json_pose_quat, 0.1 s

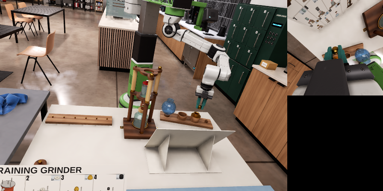R 869 -26 266, 1 0 -100, -60 -80 0, 20. Base. Camera 1621 -809 818, -79 41 -47, 39 91 15
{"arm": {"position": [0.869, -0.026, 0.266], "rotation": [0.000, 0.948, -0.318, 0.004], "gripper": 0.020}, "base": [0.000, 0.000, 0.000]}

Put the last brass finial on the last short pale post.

{"arm": {"position": [0.858, -0.062, 0.307], "rotation": [0.000, 0.923, -0.384, 0.004], "gripper": 0.000}}
